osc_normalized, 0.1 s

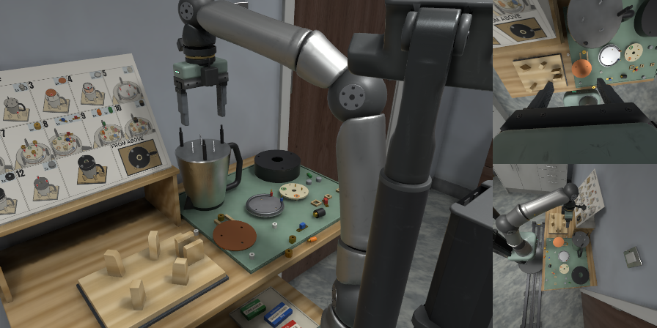R 462 69 329, 0 0 -100, -3 -100 0, 85. Base. Camera -243 508 620, 70 -56 -45, -63 -78 0

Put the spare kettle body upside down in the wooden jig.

[0.044, -0.031, -0.020, -0.001, 0.000, -0.146, -0.55, 0.000, 0.000, 0.000]
